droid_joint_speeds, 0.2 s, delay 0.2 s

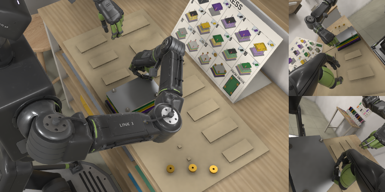R joints 65 10 -75 67 98 -76 -71, 452 54 72, -1 0 -100, -51 86 0, 4, tips 17 33 107, 19 59 108, 7 45 65, -10 42 58, -22 41 53. L joints 50 65 -54 101 102 -66 -51, 438 268 129, 0 0 -100, -25 97 -1, 30, tips 15 -25 125, 24 -69 126, 6 -70 126, -10 -40 66, -21 -39 60. Torso joints 450. Base. Camera 3 -709 1191, 30 50 -81, 86 -52 0

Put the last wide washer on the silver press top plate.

[0.00, 0.00, 0.00, 0.00, 0.00, 0.00, 0.00, 0.84, -0.003, -0.033, 0.005, -0.005, 0.036, 0.000, 0.000, -0.005, 0.010, 0.000, -0.001, 0.011, -0.003, -0.001, 0.006, 0.00, 0.00, 0.00, 0.00, 0.00, 0.00, 0.00, 0.70, 0.000, 0.000, 0.000, 0.000, 0.000, 0.000, 0.000, 0.000, 0.000, 0.000, 0.000, 0.000, 0.000, 0.000, 0.000, 0.000, 0.000, 0.000, 0.00]
